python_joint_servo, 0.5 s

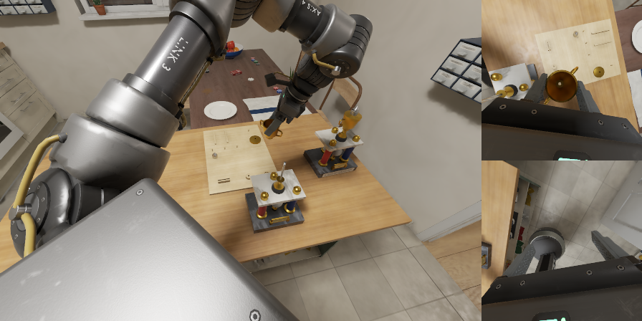R joints 127 40 -129 101 -72 25 146, 528 -352 265, 0 0 -100, 0 -100 0, 110. L joints 124 11 -137 88 -83 35 83, 535 292 275, -18 40 -90, 90 43 1, 55. Torso joints 763. Base. Head 41 48. Camera 111 52 638, 51 44 -74, 65 -76 0
right.servo_j([2.212, 0.690, -2.245, 1.756, -1.254, 0.430, 2.539])
right.gripper.move(0.110)
left.servo_j([2.164, 0.184, -2.390, 1.534, -1.441, 0.607, 1.445])
left.gripper.move(0.055)
torso.move(0.763)
base.move(0.000, 0.000, 0.000)
head.move(0.711, 0.834)

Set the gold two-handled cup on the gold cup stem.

right.servo_j([2.213, 0.687, -2.244, 1.754, -1.255, 0.432, 2.540])
left.servo_j([2.309, 0.181, -2.309, 1.671, -1.284, 1.058, 2.458])
left.gripper.move(0.048)
